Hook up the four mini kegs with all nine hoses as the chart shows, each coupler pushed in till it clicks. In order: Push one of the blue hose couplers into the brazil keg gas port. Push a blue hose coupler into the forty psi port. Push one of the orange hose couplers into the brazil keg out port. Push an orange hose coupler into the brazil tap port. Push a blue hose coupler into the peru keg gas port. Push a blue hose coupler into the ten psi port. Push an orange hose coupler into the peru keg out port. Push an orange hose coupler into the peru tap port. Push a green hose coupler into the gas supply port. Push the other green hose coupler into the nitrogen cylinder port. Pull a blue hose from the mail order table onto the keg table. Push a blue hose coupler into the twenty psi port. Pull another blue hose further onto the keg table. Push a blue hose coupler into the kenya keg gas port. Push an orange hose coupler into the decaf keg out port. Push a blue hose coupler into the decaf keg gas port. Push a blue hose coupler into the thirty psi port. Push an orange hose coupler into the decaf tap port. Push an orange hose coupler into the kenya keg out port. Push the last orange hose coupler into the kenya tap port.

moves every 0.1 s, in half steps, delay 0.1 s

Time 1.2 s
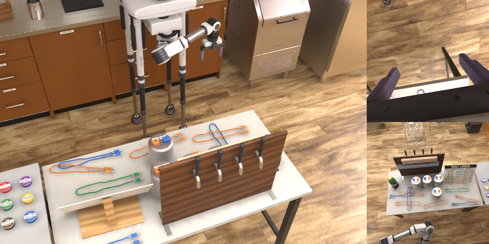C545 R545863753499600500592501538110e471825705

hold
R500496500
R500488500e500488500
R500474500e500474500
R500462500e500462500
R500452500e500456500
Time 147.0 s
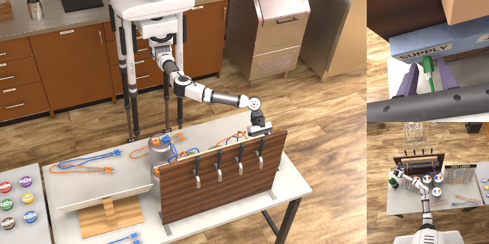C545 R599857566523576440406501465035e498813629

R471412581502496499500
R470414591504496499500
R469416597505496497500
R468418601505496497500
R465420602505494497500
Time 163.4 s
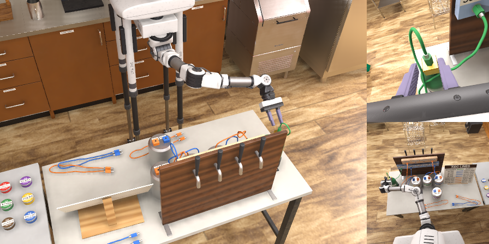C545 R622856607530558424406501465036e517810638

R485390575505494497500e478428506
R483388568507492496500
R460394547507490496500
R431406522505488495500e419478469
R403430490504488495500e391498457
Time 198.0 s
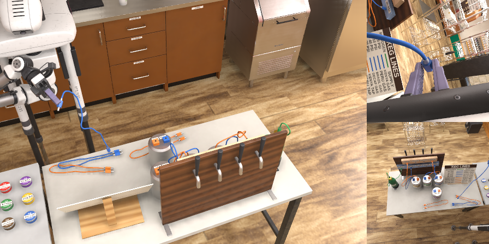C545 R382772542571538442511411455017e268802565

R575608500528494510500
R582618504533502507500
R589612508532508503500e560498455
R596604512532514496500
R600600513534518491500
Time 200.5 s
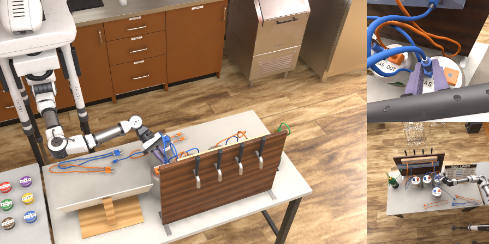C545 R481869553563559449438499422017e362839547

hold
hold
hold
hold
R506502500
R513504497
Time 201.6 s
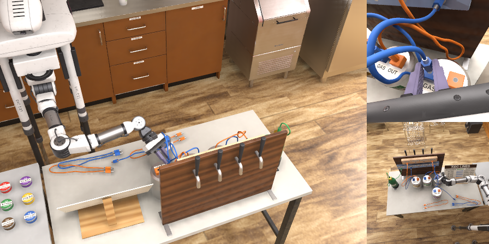C545 R485870552563559449438499422017e365840549

R500514500
R501514498
R500512500
R502512501
R502512501
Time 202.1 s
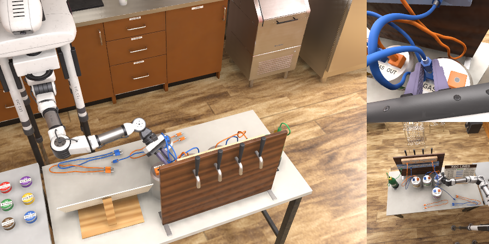C545 R486872552563559450438500422017e365841549

R500512500
R499510502499500502500e500498500
R500510500e504496501
Re502496501
hold
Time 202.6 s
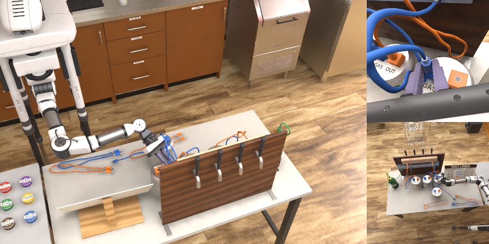C545 R486874552563559449438500422017e365841549

hold
hold
hold
hold
hold
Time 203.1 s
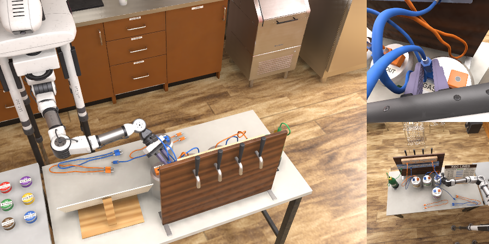C545 R486874552563559450438500422017e365841549

R501512498503500503500
R502516499505500505500
R502524499
R502530499
R502530499
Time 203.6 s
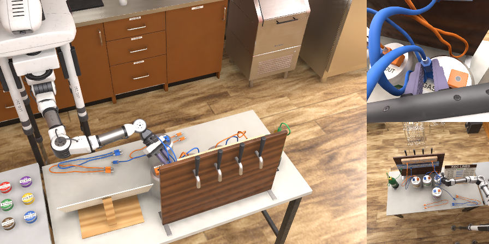C545 R486875552562560450438500422017e365841549

R503532497503500505500
R503532497
R505532497504500507500
hold
R503524497
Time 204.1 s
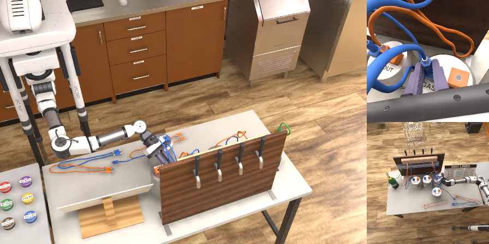C545 R486876552562561451438500422017e365842549

R502518499499500502500
R501512498
R500506500498500499500
R500502500498500499500
R500500500
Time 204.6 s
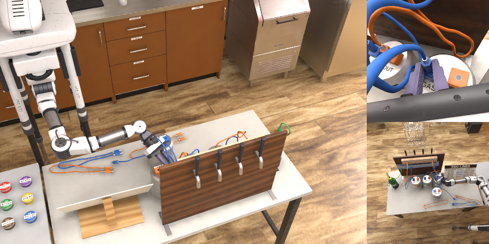C545 R486876552563560450438501422017e365843549

hold
hold
R500500500498500499519
hold
hold
hold
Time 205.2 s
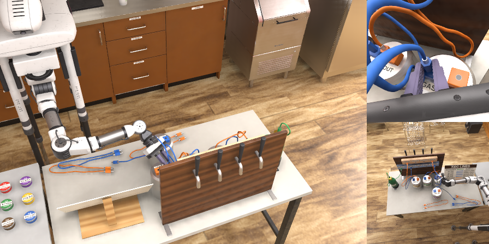C545 R486876552563559450437500422027e365842549

hold
hold
hold
hold
R500504500499500502464
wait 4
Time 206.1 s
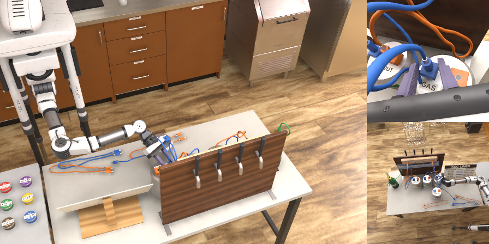C545 R486876552563559449438500422031e365842549

hold
hold
hold
hold
hold
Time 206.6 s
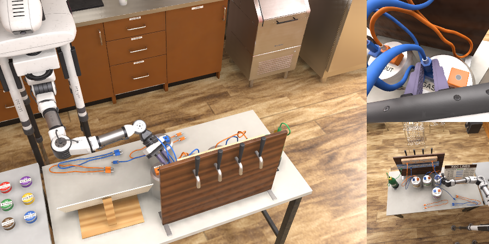C545 R486876552563559449438500422017e365842549

hold
R502510499502500501500
R502516499503500503500
R503522497505500505500
R505528495504500507500
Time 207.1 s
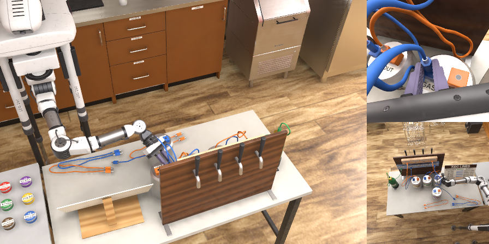C545 R486876552563559450438500422017e365843549

hold
hold
R503520497501500502500
R501512498500500500500
R500508500498500499500
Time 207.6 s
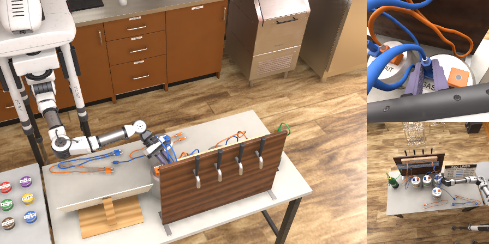C545 R486876552563560450438500422017e365843549

R500504500
hold
hold
R500504500500500500518
hold
hold
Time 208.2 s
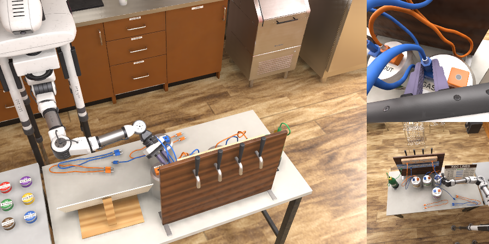C545 R486876552563559450438501422017e364843549

hold
hold
hold
hold
hold
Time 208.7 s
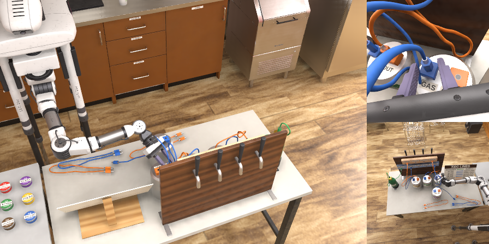C545 R486876552563559450437500422035e364843549

R483482516
R462456531501500502500e485476487
R452428539507496510500e484454483
R452412539516494519500e490440485
R462396531517496521500
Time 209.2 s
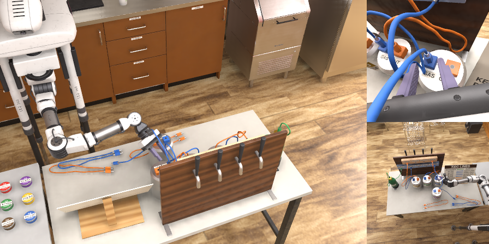C545 R477863559560566454439500421035e361835546

R474388520514498516500
R487380509499504504500
R494376498482510489500
R504378495472512480500
R509384490470510475500
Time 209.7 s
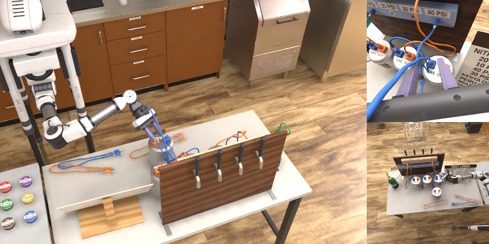C545 R473836561557565450436497423035e364821546

R518402486471504477500
R520416487476498481500
R512448495487496488500
R505488495495498495500
hold
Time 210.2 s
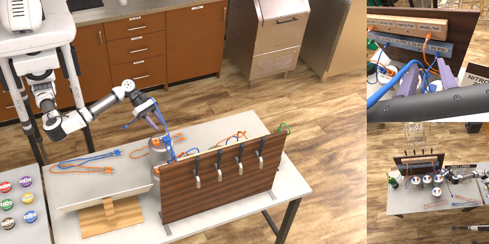C545 R477818559564546439434492425035e365811548

hold
R499498502
hold
hold
B499503500
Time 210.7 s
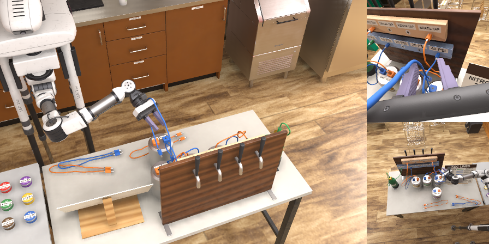C545 R477818558565546439434492425035e365811548

B498506500
B497510500
B496513500
B495516500
B494519500
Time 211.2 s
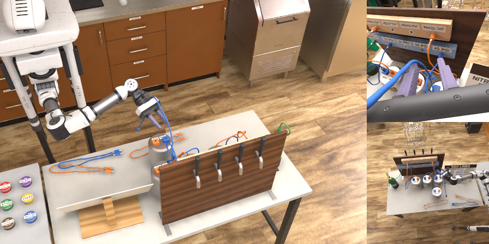C545 R481818561565546439434492425035e368811550

B493522500
B492526500
B491529500
B490531500
B490533500
